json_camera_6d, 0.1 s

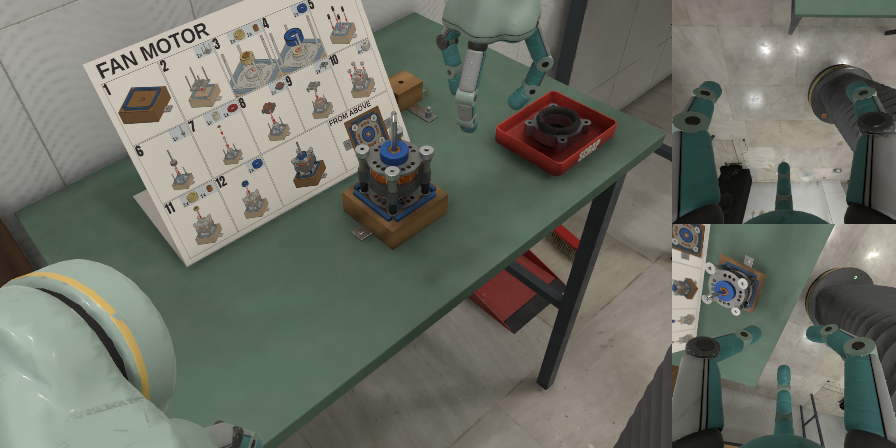R 159 -133 685, 7 69 72, 54 58 -61, 59, tips 0 -38 146, 32 19 147, -33 19 147. L -94 222 414, 8 69 72, 35 -70 63, 142, tips 0 82 147, 71 -41 147, -71 -41 147. Base. Camera 676, -7 -69 -72
{"right": {"position": [0.159, -0.133, 0.685], "rotation": [0.837, -0.436, 0.332, 0.543, 0.578, -0.609], "gripper": 0.059, "thumb": [0.000, -0.038, 0.146], "index": [0.032, 0.019, 0.147], "middle": [-0.033, 0.019, 0.147]}, "left": {"position": [-0.094, 0.222, 0.414], "rotation": [-0.934, -0.205, 0.294, 0.350, -0.696, 0.626], "gripper": 0.142, "thumb": [0.000, 0.082, 0.147], "index": [0.071, -0.041, 0.147], "middle": [-0.071, -0.041, 0.147]}, "base": [0.000, 0.000, 0.000]}

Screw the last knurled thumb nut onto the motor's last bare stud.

{"done": true}
